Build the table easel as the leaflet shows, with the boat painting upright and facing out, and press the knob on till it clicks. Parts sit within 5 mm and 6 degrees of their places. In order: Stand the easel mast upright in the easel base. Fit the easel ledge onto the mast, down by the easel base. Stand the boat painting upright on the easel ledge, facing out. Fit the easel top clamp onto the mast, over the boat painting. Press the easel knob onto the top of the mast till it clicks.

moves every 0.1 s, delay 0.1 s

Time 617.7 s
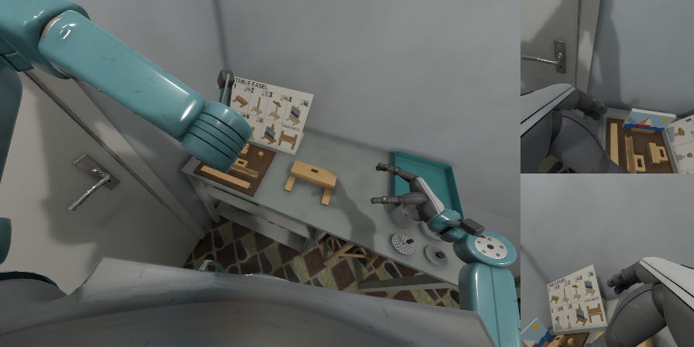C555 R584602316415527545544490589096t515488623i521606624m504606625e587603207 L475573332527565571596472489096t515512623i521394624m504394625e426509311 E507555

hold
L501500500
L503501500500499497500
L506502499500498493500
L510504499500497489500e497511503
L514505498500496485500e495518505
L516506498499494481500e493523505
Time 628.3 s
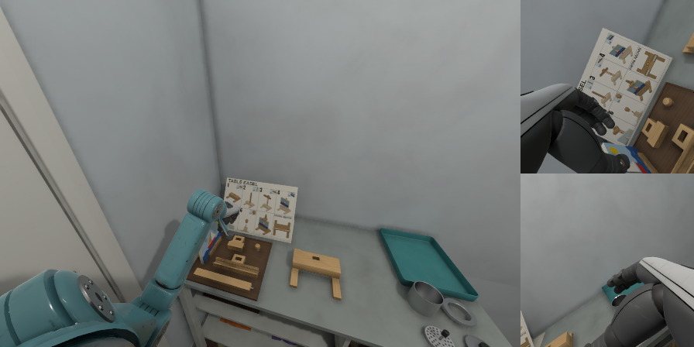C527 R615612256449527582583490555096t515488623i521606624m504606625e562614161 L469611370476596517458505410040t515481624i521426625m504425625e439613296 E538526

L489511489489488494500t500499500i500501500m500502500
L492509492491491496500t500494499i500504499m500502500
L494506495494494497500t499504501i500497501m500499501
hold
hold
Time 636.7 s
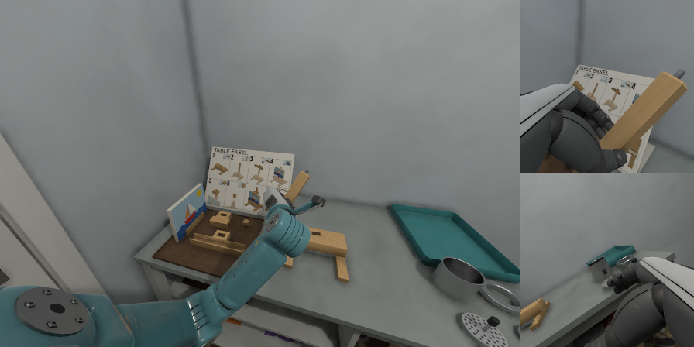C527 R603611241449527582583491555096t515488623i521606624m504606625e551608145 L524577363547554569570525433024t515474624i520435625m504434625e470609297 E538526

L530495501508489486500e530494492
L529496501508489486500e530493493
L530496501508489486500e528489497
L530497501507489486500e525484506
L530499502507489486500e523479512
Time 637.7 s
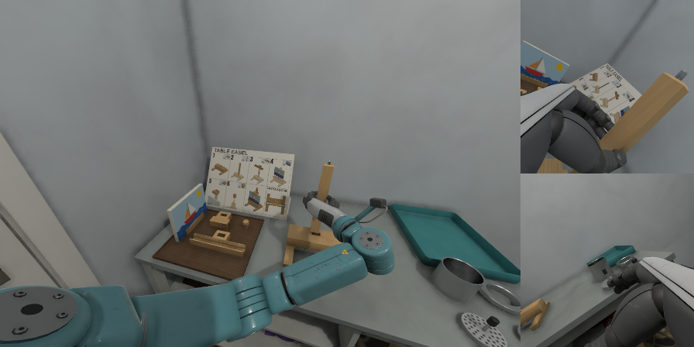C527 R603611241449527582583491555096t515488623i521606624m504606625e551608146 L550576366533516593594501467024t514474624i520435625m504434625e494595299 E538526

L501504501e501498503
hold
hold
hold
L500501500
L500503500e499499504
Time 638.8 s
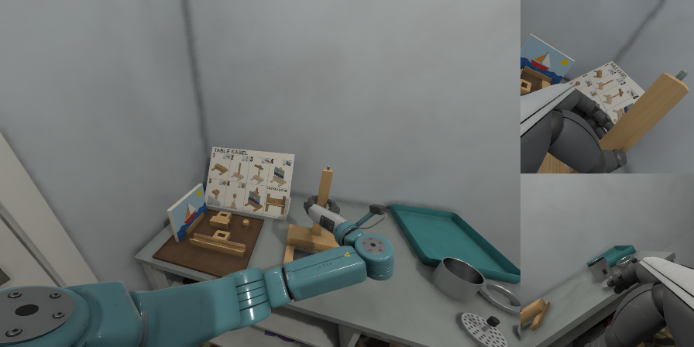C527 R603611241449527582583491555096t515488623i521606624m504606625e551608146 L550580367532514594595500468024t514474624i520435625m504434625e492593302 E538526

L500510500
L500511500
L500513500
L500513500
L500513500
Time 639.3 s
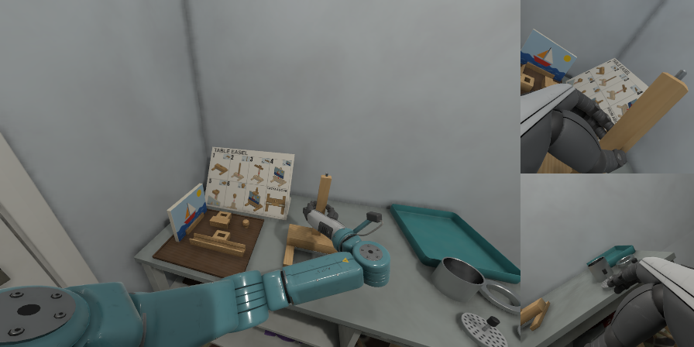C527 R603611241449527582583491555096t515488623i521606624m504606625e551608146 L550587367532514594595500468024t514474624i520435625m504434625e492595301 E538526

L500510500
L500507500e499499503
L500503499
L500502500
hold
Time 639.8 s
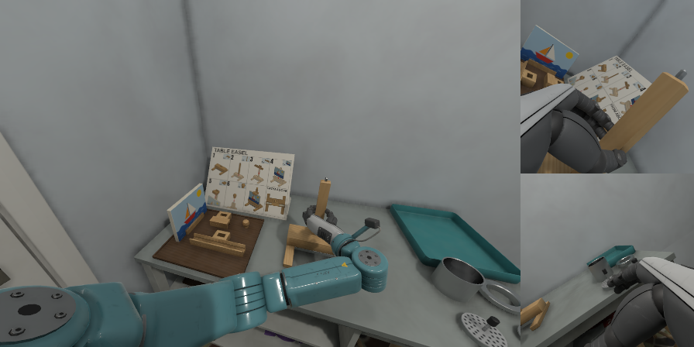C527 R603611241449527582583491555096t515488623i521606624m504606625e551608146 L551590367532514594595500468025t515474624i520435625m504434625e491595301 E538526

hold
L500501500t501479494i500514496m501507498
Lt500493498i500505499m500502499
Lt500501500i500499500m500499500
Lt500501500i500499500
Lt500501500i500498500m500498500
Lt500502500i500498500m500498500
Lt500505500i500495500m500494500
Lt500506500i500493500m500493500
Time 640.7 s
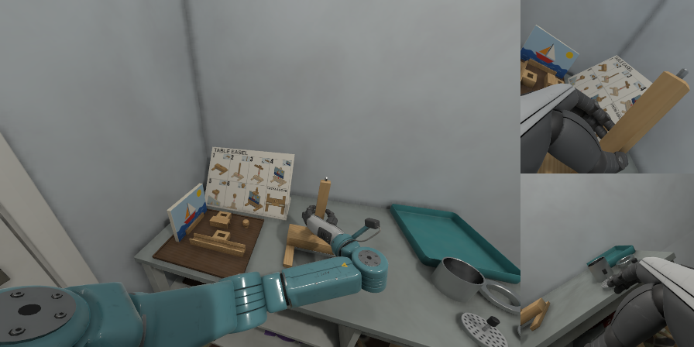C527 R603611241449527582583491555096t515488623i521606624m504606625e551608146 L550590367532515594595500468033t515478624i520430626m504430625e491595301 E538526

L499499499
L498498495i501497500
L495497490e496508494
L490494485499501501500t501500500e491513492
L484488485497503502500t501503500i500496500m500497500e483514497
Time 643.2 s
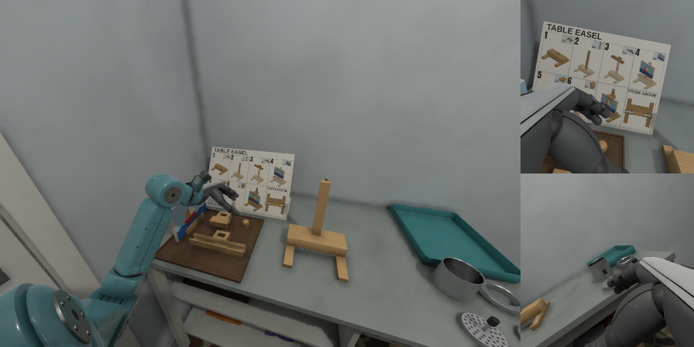C527 R603611241449527582583491555096t515488623i521606624m504606625e551608146 L476587367574567503510494401084t515503624i521404626m504404625e418605295 E538526

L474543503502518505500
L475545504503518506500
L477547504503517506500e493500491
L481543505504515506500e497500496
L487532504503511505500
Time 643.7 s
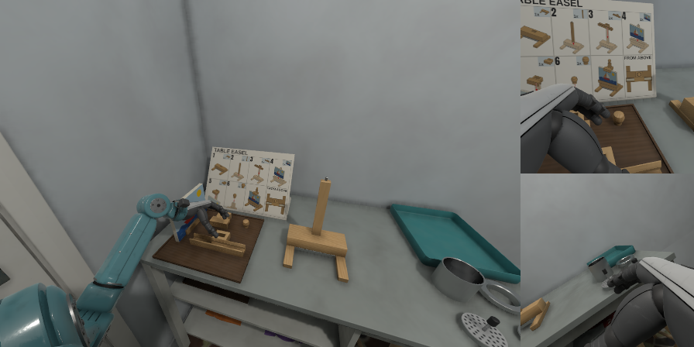C527 R603611241449527582583491555096t515488623i521606624m504606625e551608146 L464610369565574485479498402084t515503624i521404626m504404625e413605288 E538526

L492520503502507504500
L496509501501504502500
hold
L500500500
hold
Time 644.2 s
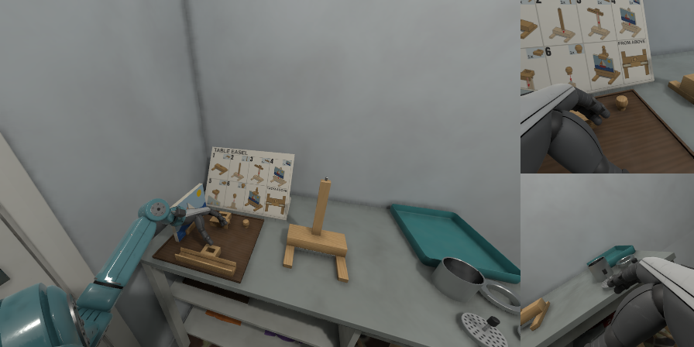C527 R603611241449527582583491555096t515488623i521606624m504606625e551608146 L461615369562577482473499404084t515503624i521404626m504404625e413604289 E538526

hold
L499500495
L496499487
L492499474
L488499464501500500500
L489499465501501500500
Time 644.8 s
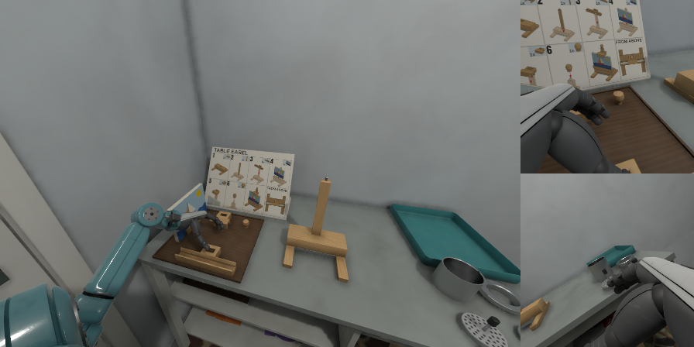C527 R603611241449527582583491555096t515488623i521606624m504606625e551608145 L458615360562577483473500404084t515503624i521404626m504404625e410606279 E538526

L492499473
L495500485
hold
hold
L500500500
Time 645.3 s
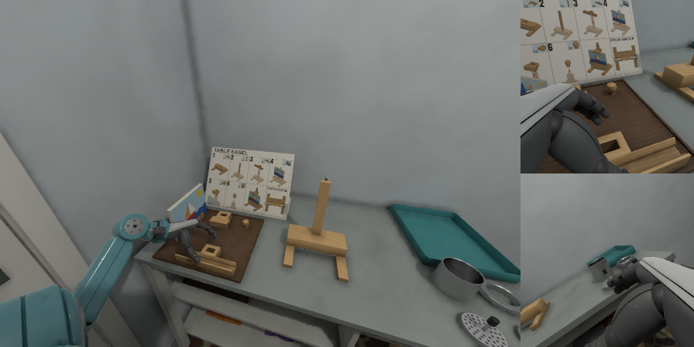C527 R603611241449527582583491555096t515488623i521606624m504606625e551608145 L456615352562577482472500404084t515503624i521404626m504404625e409607272 E538526

hold
L500501500
L500505500
L500511500
L500516500
L500518500
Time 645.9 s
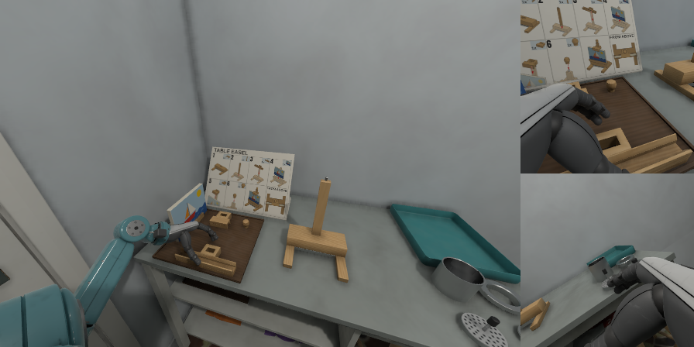C527 R603611241449527582583491555096t515488623i521606624m504606625e551608146 L456619352562577482472500404084t515503624i521404626m504404625e410608271 E538526

L500517500
L500513500t500496500i500502500m500504500
L500508500t500495500i500503500m500505500
L500505500t500495500i500503500m500505500
Lt500495500i500503500m500505500
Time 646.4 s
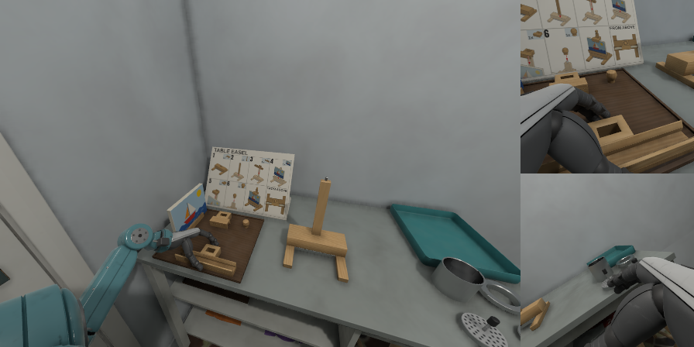C527 R603611241449527582583491555096t515488623i521606624m504606625e551608146 L456625352562577482472500404076t515498624i521407626m504409625e411609269 E538526

Lt500495500i500503500m500505500
Lt500495500i500503500m500505500
Lt500500501i500503500m501500500
Lt500501500i500503500
Li500503500
Li500499500
Lt500490501i500504500m500504500
Lt501480500i500510500m500507499
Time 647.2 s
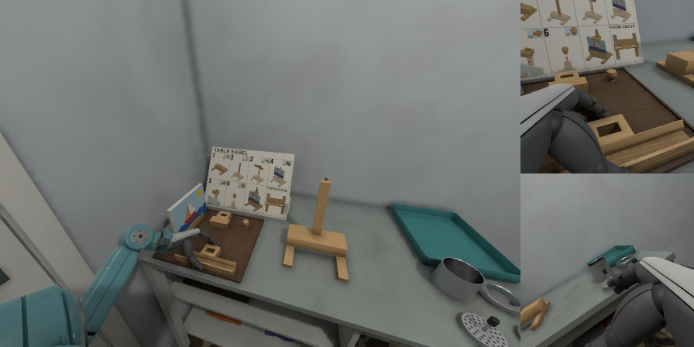C527 R603611241449527582583491555096t515488623i521606624m504606625e551608146 L456625352562577482472500404070t515496625i521412626m505411625e411609269 E538526

Lt501476499i499515500m500509499
Li499515499
Lt501477498i500516499m500510499
L500498500
L501492500i500515499
L502484500m500509499
L509476500500500499500
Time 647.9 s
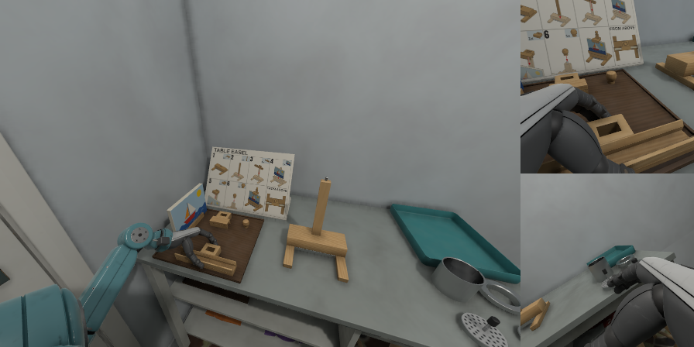C527 R603611241449527582583491555096t515488623i521606624m504606625e551608145 L456622352561577482472500404067t515494625i521413626m505413625e410608270 E538526

L518469502
L528465503500500498500e505499519
L536464504500499498500e509500524
L540463504500499498500
L541462504501500498500
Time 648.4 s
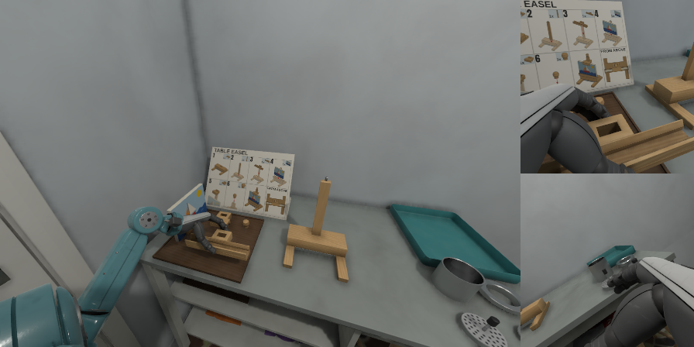C527 R603611241449527582583491555096t515488623i521606624m504606625e551608146 L471604354564575483473501404067t515494625i521413626m505413625e413607281 E538526

L540461504501500498500
L540461504
L540461504
L539461504500500498500
L539461505e523482541
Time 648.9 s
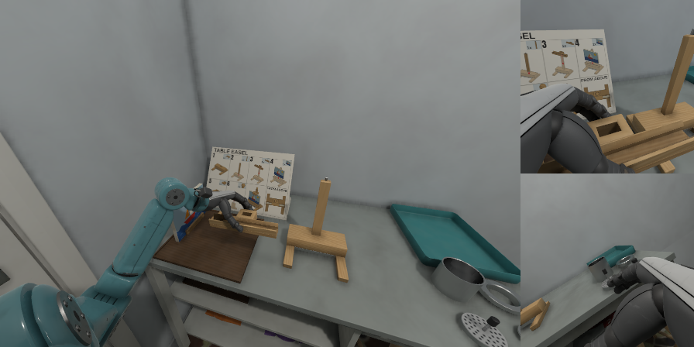C527 R603611241449527582583491555096t515488623i521606624m504606625e551608146 L492584356565574483473502404067t515494625i521413626m505413625e419601301 E538526

L540462505e528480541
L541462505
L541463506
L542464506500499500500
L544465506
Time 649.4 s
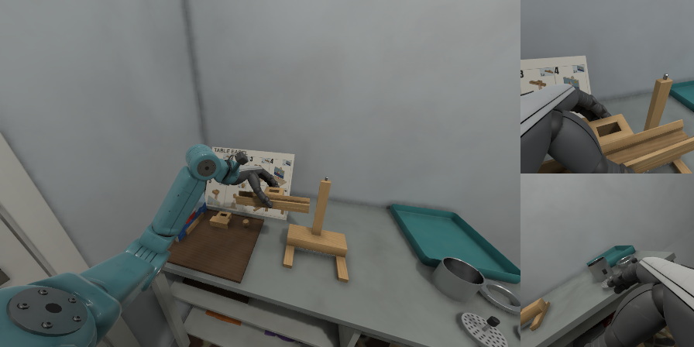C527 R603611241449527582583491555096t515488623i521606624m504606625e551608145 L514565359565574483473502404067t515494625i521413626m505413625e435588322 E538526

L546467507500500500500
L547470508501500501500
L549475508501500501500
L550480508500500501500
L546487508500500502500
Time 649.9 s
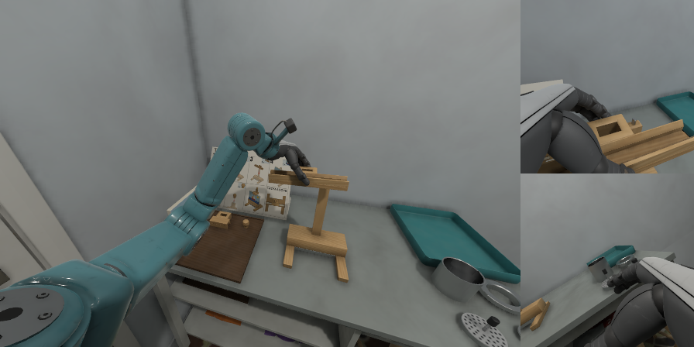C527 R603611241449527582583491555096t515488623i521606624m504606625e551608146 L539551363563575483473501404067t515494625i521413626m505413625e459573331 E538526

L539495507
L526501505500500501500
L513504503
L504503501
L500502500
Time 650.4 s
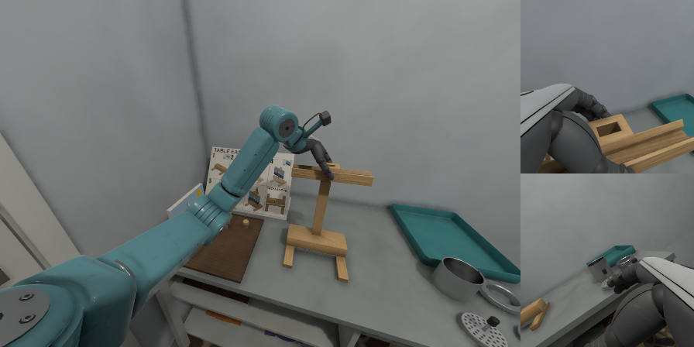C527 R603611241449527582583491555096t515488623i521606624m504606625e551608145 L551551365562577483473500404067t515494625i521413626m505413625e469569331 E538526

Lt503477498
hold
hold
L500501501
L500504501
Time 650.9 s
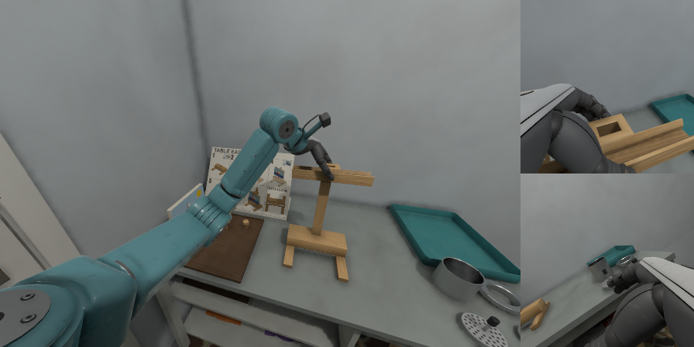C527 R603611241449527582583491555096t515488623i521606624m504606625e551608146 L551551365562577483473500404067t516495625i521413626m505413625e469569331 E538526

L500508502
L500510501500500501500
L500511501
L500511500
L500511500
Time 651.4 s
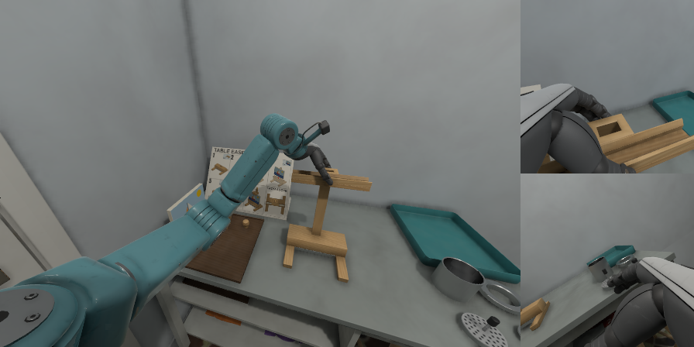C527 R603611241449527582583491555096t515488623i521606624m504606625e551608146 L551557366561577483473500404067t516495625i521413626m505413625e467572330 E538526

L500511500
L500518500
L500525500
L500530500t501476498
L500532500
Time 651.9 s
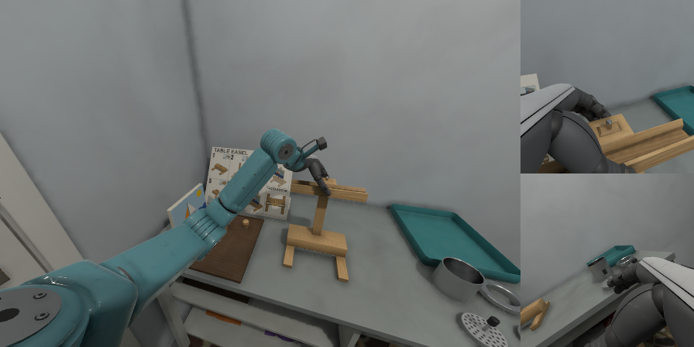C527 R603611241449527582583491555096t515488623i521606624m504606625e551608145 L551567366561577483473500404067t516495625i521413626m505413625e464579327 E538526

L500533500
L500533500
L499532500
L499532500
L500533500
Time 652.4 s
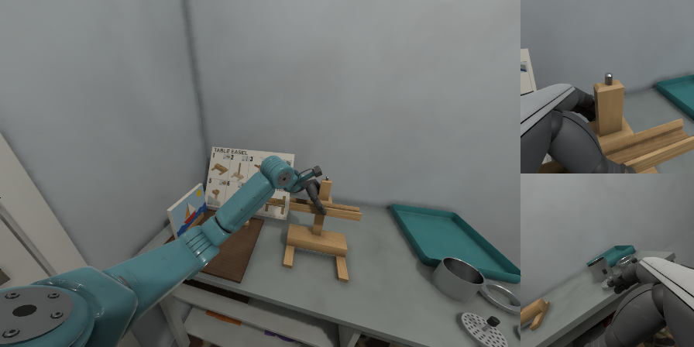C527 R603611241449527582583491555096t515488623i521606624m504606625e551608145 L550585366561577483473500404067t515495625i521413626m505413625e460588323 E538526

L500533500
L500533500
L500532500
L500532500
L500531500500499500500
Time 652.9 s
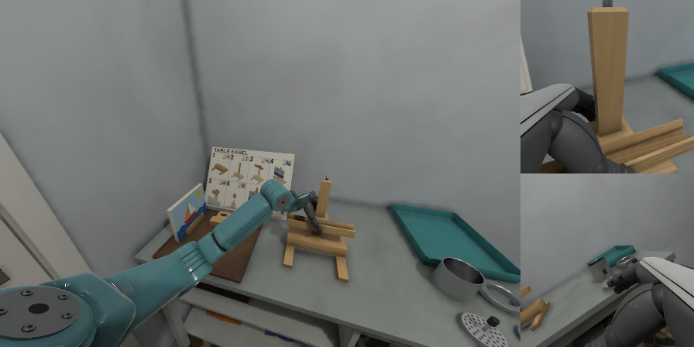C527 R603611241449527582583491555096t515488623i521606624m504606625e551608146 L550602366561577483473500404067t515495625i521413626m505413625e456596317 E538526

L500527500t500477498
L500521500
L500515500
L500509500
L500504500
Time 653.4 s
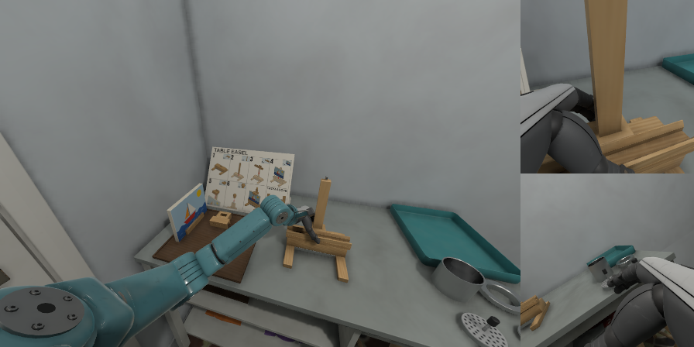C527 R603611241449527582583491555096t515488623i521606624m504606625e551608146 L550612366561577483474500403067t514495625i521414626m505413625e455599314 E538526

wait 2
Lt501488500i500507500m500504500
Lt499500500i500501500m500501500
L501500501t500501500i500499500m500499500
Lt500501500i500498500m500498500
L500500500t500501500i500497500m500497500
Lt500502500i500497500m500497500
Lt500507500i500492500m500492500
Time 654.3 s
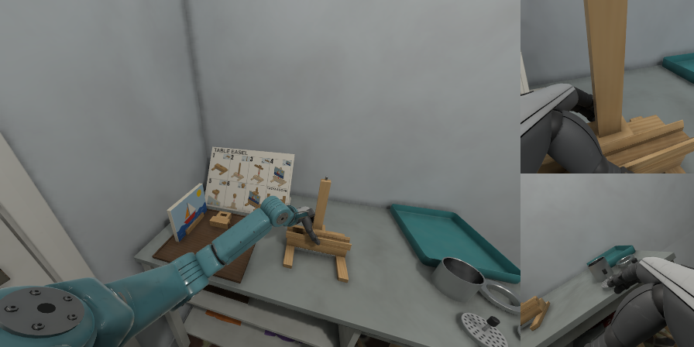C527 R603611241449527582583491555096t515488623i521606624m504606625e551608146 L551612366561577483474500403074t514499624i521410626m505410625e455599314 E538526

Lt500506500
L499499500t501503500
L497495501
L492490502
L485483504500499500500
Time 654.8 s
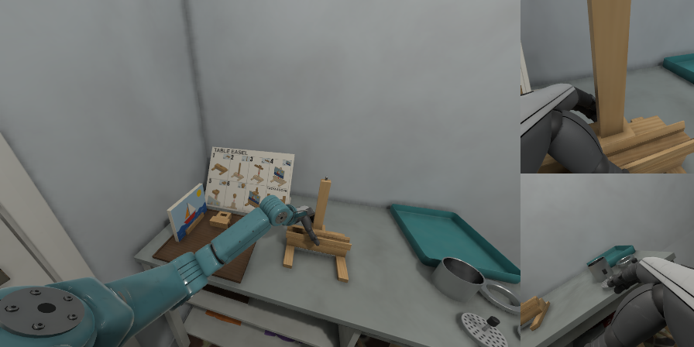C527 R603611241449527582583491555096t515488623i521606624m504606625e551608146 L549610366561577483474500403086t515504624i521404626m504403625e454599315 E538526

L477478505500496499500t500496500i500503500m500504500
L469474506501491499500t500491500i500509500m500509500e478495504
L463472507501487499500t500488500i500511500m500512500
L458472508501484499500t500489500i500511500m500512500
L455474508501482499500t500489500i500511500m500512500
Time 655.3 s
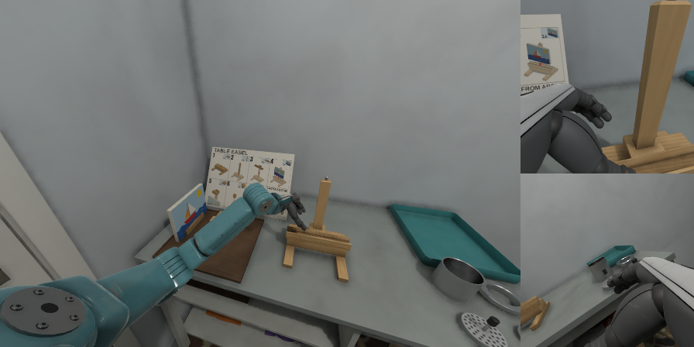C527 R603611241449527582583491555096t515488623i521606624m504606625e551608146 L533597370565576496492502400062t515492625i521415626m505415626e443597316 E538526

L453475508502481498500t500490500i500511500m500512500
L451477508502481498500t500490500i500512500m500512500
L450479508501480499500t500490500i500506500m500505500
L450481508501480499500t500499500
L450483509501481498500t500495499i500506499m500504499
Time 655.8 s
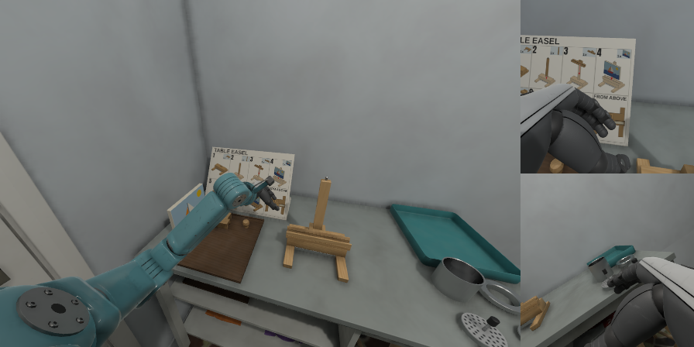C527 R603611241449527582583491555096t515488623i521606624m504606625e551608146 L507585375564574521526504404035t515479625i521428626m505428626e432596314 E538526

L448485509501481498500t500498500i500502500m500502500e478495496
L448487509500481499500t500494499i500504499m500502499e479494496
L448489508500480499500t500501500i500499500m499500500e482496494
L448491508500480499500t500499500e483498492
L447494508500481499500e484499491
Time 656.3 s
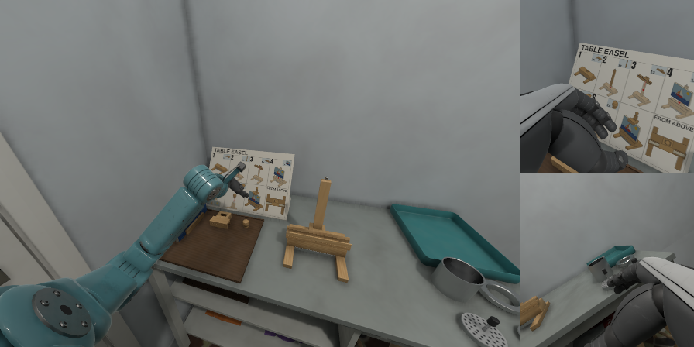C527 R603611241449527582583491555096t515488623i521606624m504606625e551608146 L480578380555572543558504418030t515476624i521432625m504431625e421594310 E538526

L447497508500481499500e485500490
L447500507500480499500e486502489
L448503507500480499500e488503489
L448506506500480499500e490504488
L449510506500480499500t500501500e491505487
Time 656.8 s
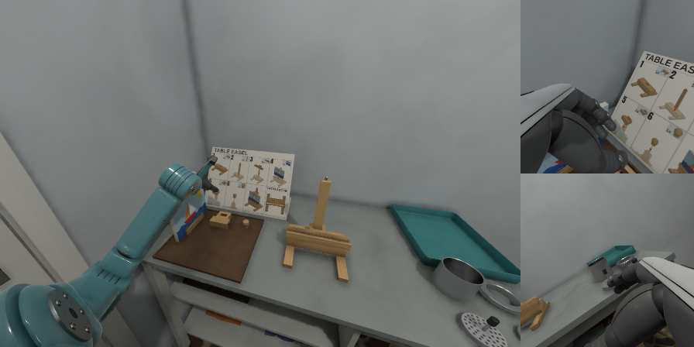C527 R603611241449527582583491555096t515488623i521606624m504606625e551608146 L451578384539570559582502443029t515475624i521431625m504431625e414595304 E538526

L450513505499481499500
L453515504499481500500
L458516503499483500500
L470513502500487500500
L481509501500492500500
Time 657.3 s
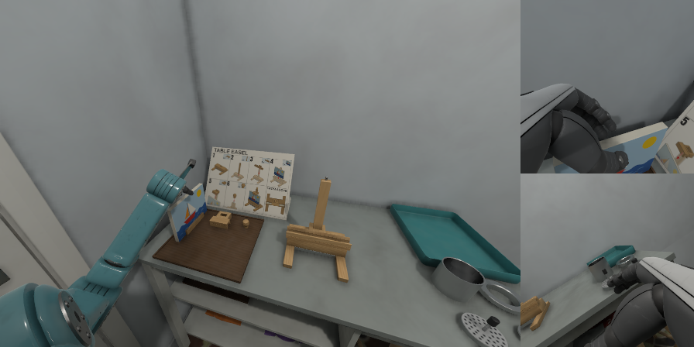C527 R603611241449527582583491555096t515488623i521606624m504606625e551608146 L428585387521570568595500470030t515476624i521431625m504431625e412598298 E538526

hold
L498502500
hold
L500500500
hold
L500503500
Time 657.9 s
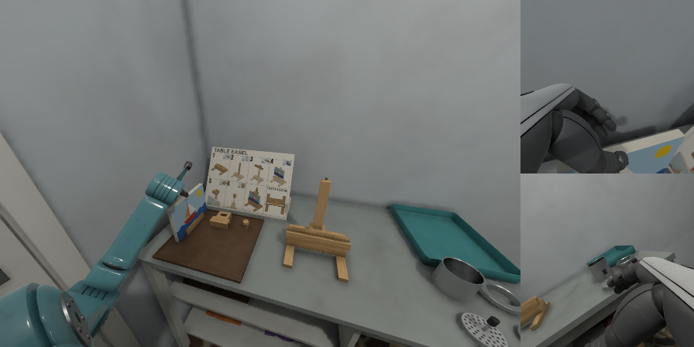C527 R603611241449527582583491555096t515488623i521606624m504606625e551608146 L426586387519570568596500473030t515476624i521431625m504431625e412599298 E538526

L501508501
L501515501e499503493
L500519500e498505490
L500519500
L500517500t500499500i500501500m500501500
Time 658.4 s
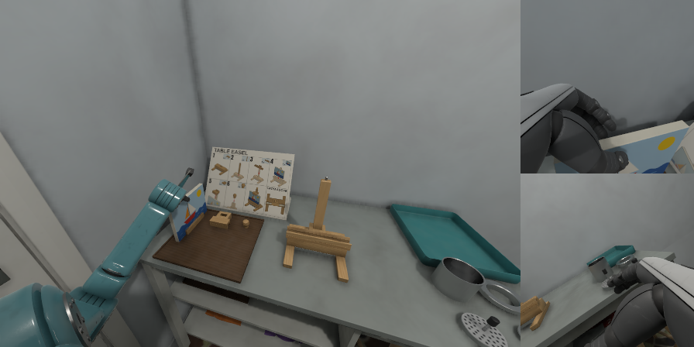C527 R603611241449527582583491555096t515488623i521606624m504606625e551608146 L426594387519571568596500473030t515476624i521431625m504431625e412601294 E538526

L500512500t500495500i500504500m500505500
L500507500
L500504500t500496500i500505500m500505500
Lt500496500i500505500m500505500
Lt500496500i500505500m500505500
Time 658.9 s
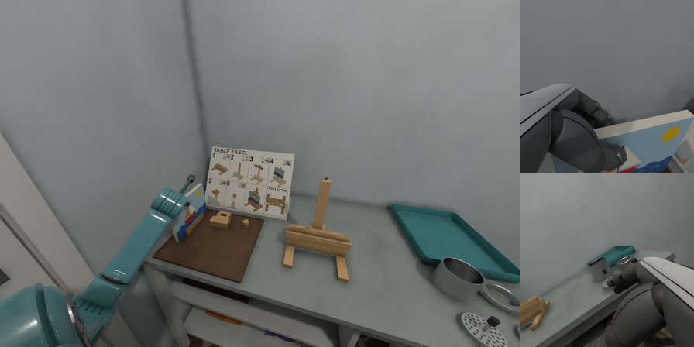C527 R603611241449527582583491555096t515488623i521606624m504606625e551608145 L426597387519570568596500473019t516471624i521437625m504437625e412603292 E538526

Li500505500m500505500
Lt499496500i500505500m500505500
Lt499501500i500505500m501500500
Lt500494498i499503499m501502499
Lt501485496i499507497m501504498
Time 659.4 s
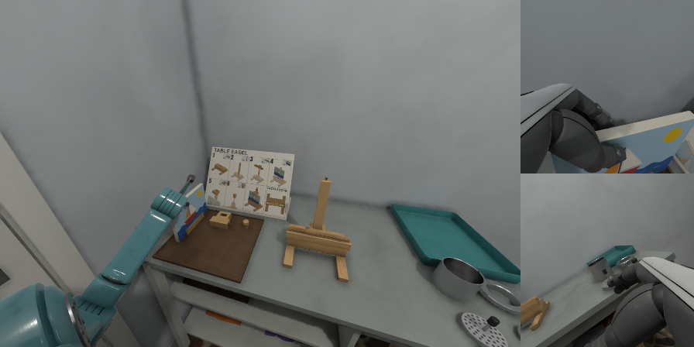C527 R603611241449527582583491555096t515488623i521606624m504606625e551608146 L426597387519570568596500473014t515470625i521442626m504441626e412603292 E538526

Lt502478492i499511495m500507497
hold
Lt502479493i499513495m500508497
L500498500t502480493
L500494500
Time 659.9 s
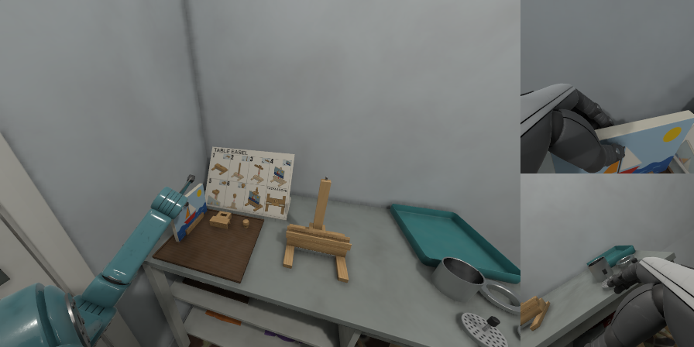C527 R603611241449527582583491555096t515488623i521606624m504606625e551608145 L426597387519571568596500473011t515467624i521442625m504441626e412603292 E538526

L501488500
L505481499500502500500
L512475498500504500500e498490513
L523474496499509499500e499489514
L534475493499514499500e501491515
